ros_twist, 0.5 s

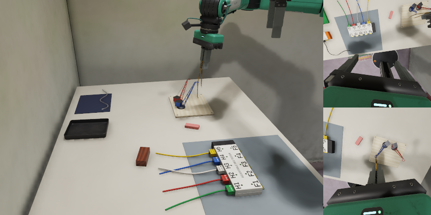R 623 51 186, 9 7 -99, 68 -73 1, 3. L 431 257 367, 0 0 -100, 0 -100 0, 110. Base. Camera 548 1080 528, 20 -87 -45, -98 -21 -2

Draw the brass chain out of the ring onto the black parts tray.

right_twist: {linear: {x: 0.010, y: 0.013, z: 0.159}, angular: {x: 0.00, y: -0.04, z: 0.00}}
right_gripper: {position: 0.006}
left_twist: {linear: {x: 0.000, y: 0.000, z: 0.000}, angular: {x: 0.00, y: 0.00, z: 0.00}}
left_gripper: {position: 0.110}
cmd_vel: {linear: {x: 0.000, y: 0.000}, angular: {z: 0.000}}
